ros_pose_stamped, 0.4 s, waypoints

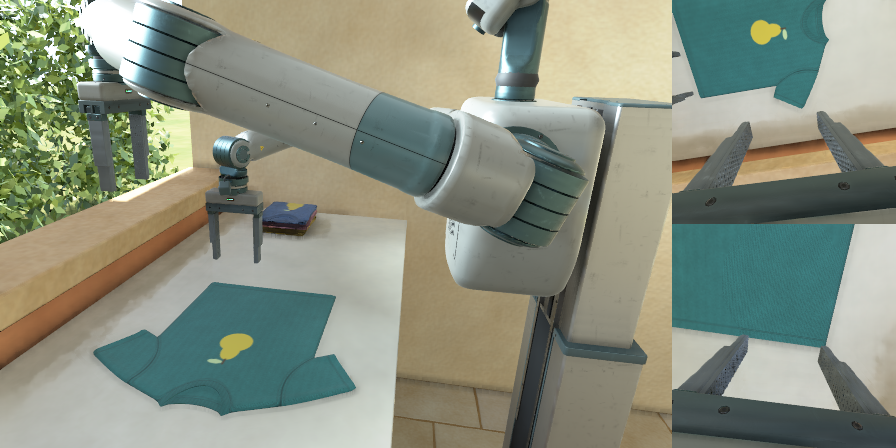R 620 -198 896, 0 0 -100, 100 0 0, 95. L 716 70 1145, 0 0 -100, 2 100 0, 88. Base. Camera 215 797 1339, 15 -94 -32, -99 -17 3
right_pose: {position: {x: 0.6199, y: -0.1977, z: 0.8964}, orientation: {x: -0.707, y: -0.707, z: 0.001, w: 0.001}}
right_gripper: {position: 0.0948}
left_pose: {position: {x: 0.7162, y: 0.0697, z: 1.1450}, orientation: {x: -0.009, y: -1.000, z: -0.001, w: 0.001}}
left_gripper: {position: 0.0879}
base: {forward: 0.0000, left: 0.0000, turn_left: 0.000}

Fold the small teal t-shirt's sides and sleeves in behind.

right_pose: {position: {x: 0.6202, y: -0.1977, z: 0.8962}, orientation: {x: -0.707, y: -0.707, z: 0.001, w: 0.002}}
right_gripper: {position: 0.0421}
left_pose: {position: {x: 0.6881, y: 0.1035, z: 1.0731}, orientation: {x: -0.233, y: -0.973, z: 0.000, w: 0.003}}
left_gripper: {position: 0.0422}
base: {forward: 0.0000, left: 0.0001, turn_left: 0.000}
